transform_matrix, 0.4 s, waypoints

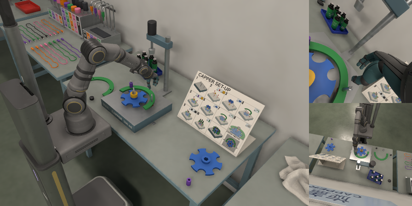R 528 -24 177, 1 2 -100, 99 13 1, 30, tips 12 18 104, 20 61 105, 6 61 105. Base. Camera -339 -947 1082, 54 56 -63, 73 -69 1
matrix: -0.129 0.992 0.009 0.528 0.992 0.128 0.016 -0.024 0.015 0.011 -1.000 0.177; gripper: 0.030; thumb: 0.012 0.018 0.104; index: 0.020 0.061 0.105; middle: 0.006 0.061 0.105
base: 0.000 0.000 0.000

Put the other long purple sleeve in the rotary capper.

matrix: 0.014 1.000 0.006 0.485 1.000 -0.014 0.011 -0.189 0.011 0.006 -1.000 0.168; gripper: 0.031; thumb: 0.013 0.017 0.104; index: 0.020 0.062 0.105; middle: 0.006 0.062 0.105
